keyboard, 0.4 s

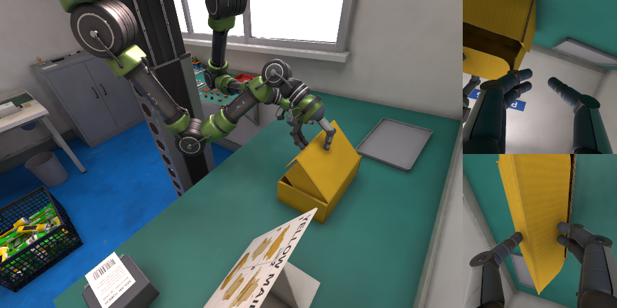R 200 432 537, 22 95 -20, -70 30 64, 54, tips 0 -36 145, 12 35 146, -12 35 146. L 253 457 728, 68 30 -67, 63 22 74, 25, tips 0 22 145, 12 -20 147, -12 -20 147. Base. Camera 602, -8 63 77, 99 12 0

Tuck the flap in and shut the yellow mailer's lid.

R> a6 f16 w6 k6 l6 x16
